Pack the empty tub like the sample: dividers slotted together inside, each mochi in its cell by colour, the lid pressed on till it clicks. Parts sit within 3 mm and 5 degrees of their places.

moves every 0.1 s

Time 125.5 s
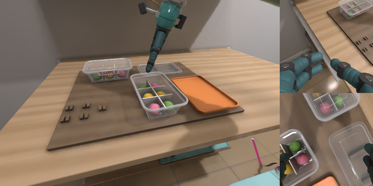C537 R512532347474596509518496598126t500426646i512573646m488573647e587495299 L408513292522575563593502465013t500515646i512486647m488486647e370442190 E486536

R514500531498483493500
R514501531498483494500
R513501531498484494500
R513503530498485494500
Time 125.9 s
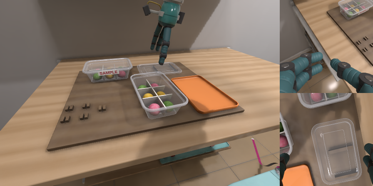C537 R518533361482598499492499600126t500426646i512573646m488573647e579487305 L408513292522575563593502465013t500515646i512486647m488486647e370442190 E486536

R510507523498487495500
R507513515499491496500
R504513508
R502510503
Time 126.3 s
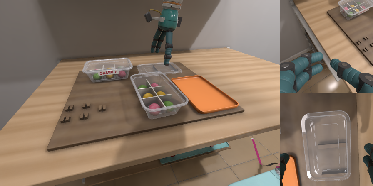C537 R520537367486599496481501598126t500426646i512573646m488573647e570483307 L408513292522575563593502465013t500515646i512486647m488486647e370442190 E486536

R501506500
hold
hold
R500507501500499500500
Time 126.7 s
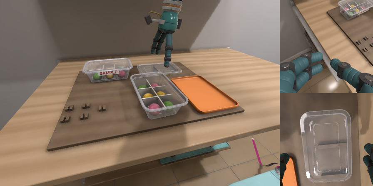C537 R521539367486599496481501598126t500426646i512573646m488573647e570484307 L408513292522575563593502465013t500515646i512486647m488486647e370442190 E486536

R500515502501498500500
R499520501
R500519501500499501500
R500517501
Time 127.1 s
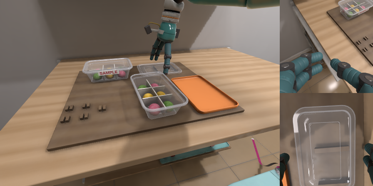C537 R520547367486599496479501598126t500426646i512573646m488573647e569487306 L408513292522575563593502465013t500515646i512486647m488486647e370442190 E486536

R500514500
R500509500
R500505500
R500502500
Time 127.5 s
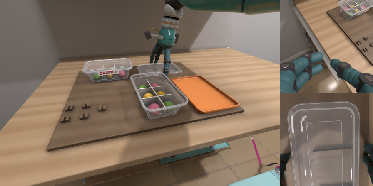C537 R520551367486599496479501598126t500426646i512573646m488573647e568489305 L408513292522575563593502465013t500515646i512486647m488486647e370442190 E486536

hold
Rt500504500i500495500m500496500
Rt500512500i500487500m500488500
Rt500512500
Rt500510500i500494500m500490500
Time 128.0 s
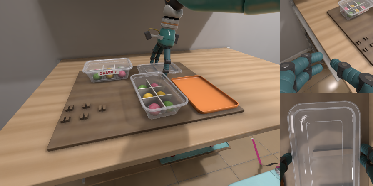C537 R520551367486599496479501598111t500435646i512563646m488563647e568489305 L408513292522575563593502465013t500515646i512486647m488486647e370442190 E486536

Rt500499500i500499500m500501499
Rt500499501i500496501m500499500
Rt500503502i500492502m500496501
Rt500505502i500494502
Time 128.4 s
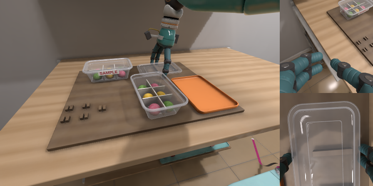C537 R520551367486599496479501598112t500433646i512562646m488562646e568489305 L408513292522575563593502465013t500515646i512486647m488486647e370442190 E486536

Rt500508501i500493501m500494501
Rt500508501
hold
hold
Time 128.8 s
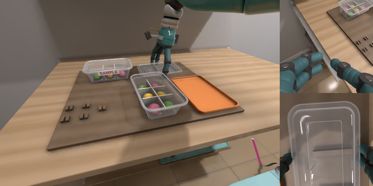C537 R520551367486599496479501598110t500434646i512561647m488561647e568489305 L408513292522575563593502465013t500515646i512486647m488486647e370442190 E486536

hold
R500496500
R500491500
R500483500
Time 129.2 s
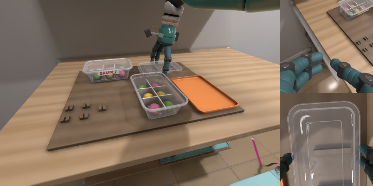C537 R520548367486599496479501598110t500434646i512561647m488561647e568488306 L408513292522575563593502465013t500515646i512486647m488486647e370442190 E486536

R500477500
R499472499500501500500
R499472496500503500500
R499479491500507500500e514494500
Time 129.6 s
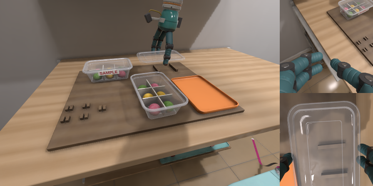C537 R520536366486599498483500598110t500434646i512561647m488561647e571485306 L408513292522575563593502465013t500515646i512486647m488486647e370442190 E486536

R498488486500512500500
R497495482500516500500
R496499480500517500500
R496500480499517500500
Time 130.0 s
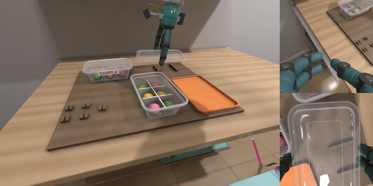C537 R519534358486599501506500600110t500434646i512561647m488561647e578487305 L408513292522575563593502465013t500515646i512486647m488486647e370442190 E486536

R496500481499517500500
R497500481500516500500
R496501481500516500500
R496501480500517501500
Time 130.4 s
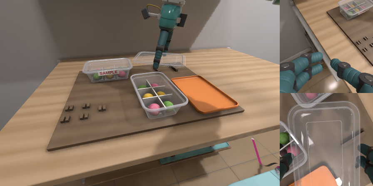C537 R517534350486599505531500595110t500434646i512561647m488561647e583491302 L408513292522575563593502465013t500515646i512486647m488486647e370442190 E486536

R496500480500518500500
R496500480499518500500
R496500479499518500500
R496501480500518500500
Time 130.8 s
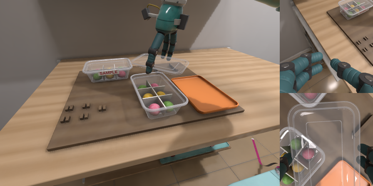C537 R516534341488599508556500583110t500434646i512561647m488561647e585495300 L408513292522575563593502465013t500515646i512486647m488486647e370442190 E486536

R496500481500517500500e503505497
R496500481500516500500e502504497
R497500481500516500500e503501498
R496501480499517500500e504497500
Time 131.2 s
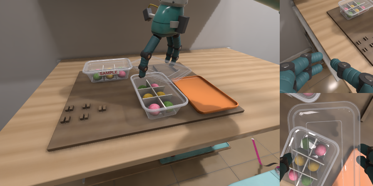C537 R514534332491599511575500566110t500434646i512561647m488561647e587497299 L408513292522575563593502465013t500515646i512486647m488486647e370442190 E486536

R496500480499518500500e503494502
R495500480500518500500e502494502
R496500479500518500500e499499501
R496501480500517500500
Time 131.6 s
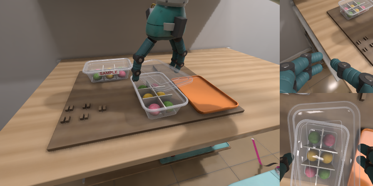C537 R513534323494599513590500544110t500434646i512561647m488561647e587495299 L408514292522575563593502465013t500515646i512486647m488486647e370442190 E486536

R496502482499515500500
R497503486499512500500
R498506491500509500500
R499507495500505500500
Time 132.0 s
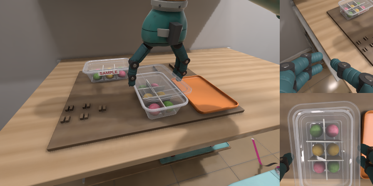C537 R511536318496599514596500528110t500434646i512561647m488561647e585499298 L408513292522575563593502465013t500515646i512486647m488486647e370442190 E486536

R500506498
hold
hold
hold
R500503500501500501500
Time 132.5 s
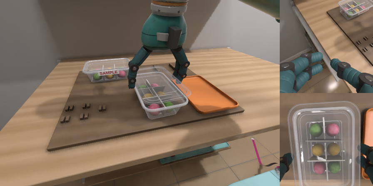C537 R511537317496599514596500528110t500434646i512561647m488561647e585500298 L408513292522575563593502465013t500515646i512486647m488486647e370442190 E486536

R501507499501500502500
R501509499501500502500
R500508500501501502500
R500506500
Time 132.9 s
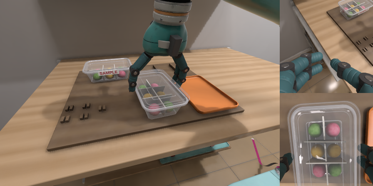C537 R512540317494599515596502527110t500434646i512562646m488561647e587502296 L408513292522575563593502465013t500515646i512486647m488486647e370442190 E486536

R500504500t500506502i500495501m500497501
R500502500t500502500i500498500m500499500
Rt500499500i500501500m500501500
Rt500498500i500502500m500502500
Rt500497500i500504500m500504500
Rt500496500i500504500m500505500
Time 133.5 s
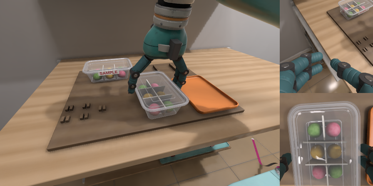C537 R512541317493599515596502527115t500432645i512564646m488563647e587502296 L408513292522575563593502465013t500515646i512486647m488486647e370442190 E486536

Rt500493500i500509500m500509500
Rt500495500m500508500
hold
hold
hold
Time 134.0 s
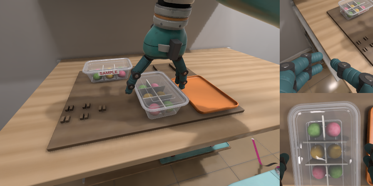C537 R512541317493599515596502527126t500425645i512573646m488573647e587502296 L408513292522575563593502465013t500515646i512486647m488486647e370442190 E486536

Rt500501500
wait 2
R500495500
R500490500t500504500i500495500m500496500
R499488500502500500500t500512500i500487500m500488500
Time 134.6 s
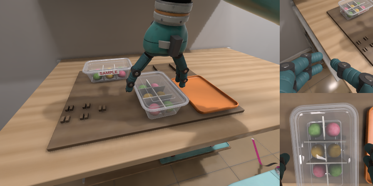C537 R512539317493599515596502527126t500427645i512572646m488572647e587501296 L408513292522575563593502465013t500515646i512486647m488486647e370442190 E486536

R499490500503500500500t500512500m500488500
R500493500505500500500t500510500i500488500m500489500
R500496500506499500500t500507500i500488500m500489500
R499498500506499499500t500505500i500488500m500489500
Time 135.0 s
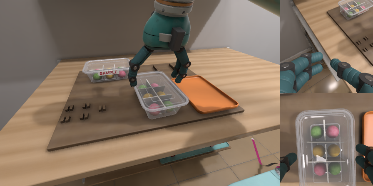C537 R511536317493597522596501527100t500440646i512556647m488558647e587500297 L408513292522575563593502465013t500515646i512486647m488486647e370442190 E486536

R499499500506500499500t500505500i500488500m500489500
R499499500506500500500t500506500i500495500m500490500
R500499500506500500500t500507500i500495500m500496500
R500498500506500500500t500508500m500496500
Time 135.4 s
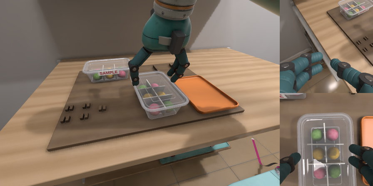C537 R511535318494595531596498527082t500447646i512547646m488546647e587500297 L408513292522575563593502465013t500515646i512486647m488486647e370442190 E486536

R499498500506500500500t500498500i500498500m500499500
R499499500506500500500t500501500i500495500m500495500e500497501
R499499500505500499500t500503500i500499500m500499500
R500499501504500499500t500506500m500499500
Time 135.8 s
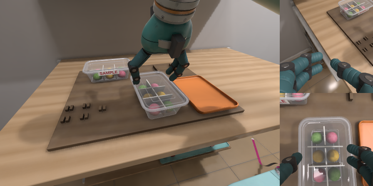C537 R511535318494592539596495527076t500450646i512543646m488543647e587500297 L408513292522575563593502465013t500515646i512486647m488486647e370442190 E486536

R500500500503500500500t500502500i500500501m500499500
Rt500504500i500497500m500496500
R500500500t500500499i500499500m500499500
Rt500504500i500497500m500497500
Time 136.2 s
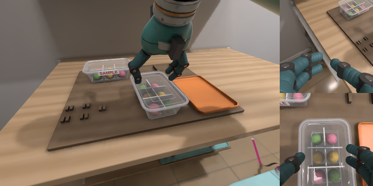C537 R511535318494591542596494527070t500454646i512542647m488541647e587500297 L408513292522575563593502465013t500515646i512486647m488486647e370442190 E486536

Rt500501500i500502500m500503500
hold
R500503500i500503500m500503500
R501506500
R501507500
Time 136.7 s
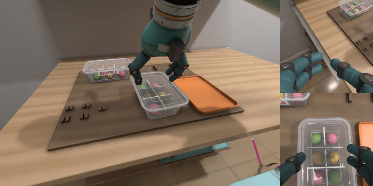C537 R511535318494591542596494527071t500455646i512543647m488544647e587501297 L408513292522575563593502465013t500515646i512486647m488486647e370442190 E486536

R501507501
R500507500
R501508500t500499500
R501510500
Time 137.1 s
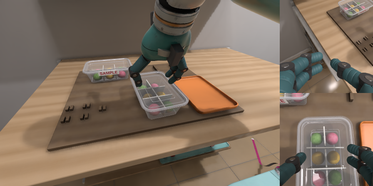C537 R511537318493590542596495527071t500456645i512544647m488544647e588502296 L408513292522575563593502465013t500515646i512486647m488486647e370442190 E486536

R501511500
R501512500t500498500
R502512500
hold
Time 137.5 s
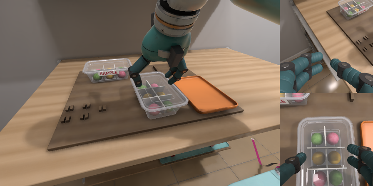C537 R510538318492590542596496527071t500456645i512544647m488544646e588502296 L408514292522575563593502465013t500515646i512486647m488486647e370443191 E486536

Rt500497501
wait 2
R501505500t500497502
R501499500t500496502
R501488500
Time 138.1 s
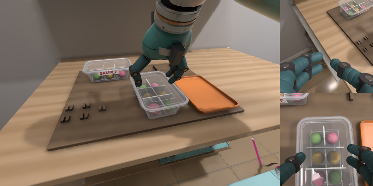C537 R511537318493591541596495527073t500454646i512544647m488543647e588502296 L408514292522575563593502465013t500515646i512486647m488486647e370442190 E486536

R503478500t500493500i500504500m500505500e498486507
R509473499t500488499i500513500m500513500
R518473498t500482499i500521500m500520500
R527473498t500477500i500525500m500525500
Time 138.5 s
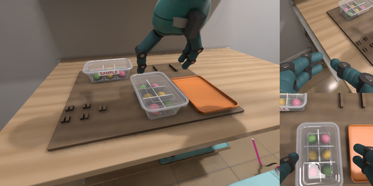C537 R517525318494591542596494527103t500439646i512559647m488558647e590496298 L408513292522575563593502465013t500515646i512486647m488486647e370442190 E486536

R534472497t500483499
R537472497t500491499
R538472497e538469490
R536472497e541460487
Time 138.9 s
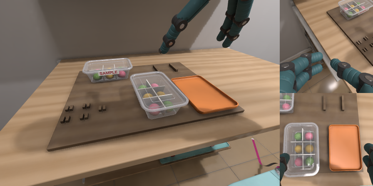C537 R533512316494591542596494527126t500426645i512573647m488573647e605486294 L408513292522575563593502465013t500515646i512486647m488486647e370442190 E486536

R534474497e537466483
R524481498
R514490499499500500500
R506496500
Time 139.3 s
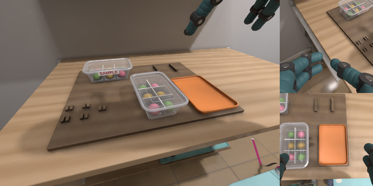C537 R542505316494591541596494527126t500426645i512573647m488573647e617475288 L408513292522575563593502465013t500515646i512486647m488486647e370442190 E486536

hold
hold
hold
hold
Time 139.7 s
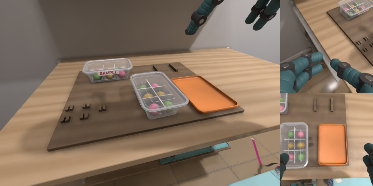C537 R543505316494591541596494527126t500426645i512573647m488573647e617475288 L408513292522575563593502465013t500515646i512486647m488486647e370442190 E486536

hold
hold
hold
hold
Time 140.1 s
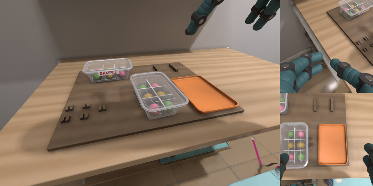C537 R543505316494591541596494527126t500426645i512573647m488573647e617475288 L408513292522575563593502465013t500515646i512486647m488486647e370442190 E486536

done
